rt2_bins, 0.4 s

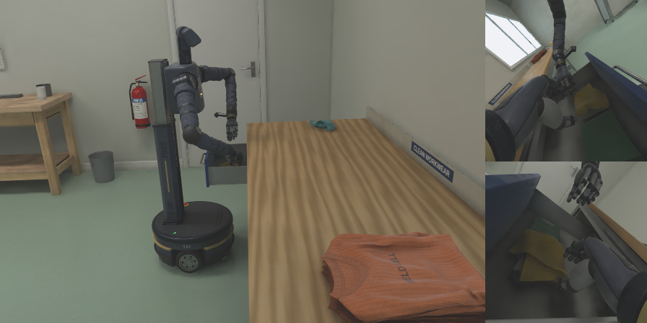R 301 -93 660, 6 34 -94, 20 92 34, 46, tips 15 17 124, 21 77 125, 4 77 125, -13 78 122, -28 80 109. L 268 96 768, 1 -37 -93, -3 93 -37, 44, tips 15 -18 125, 21 -77 126, 4 -76 125, -13 -77 121, -27 -79 109. Base. Camera 479 -2319 1490, -5 94 -34, 100 4 -4

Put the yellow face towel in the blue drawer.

0 128 140 120 128 128 128 134 128 128 128 128 128 128 128 128 128 128 128 128 128 128 128 128 128 128 128 128 128 138 128 128 128 128 128 128 128 128 128 128 128 128 128 128 128 128 128 128
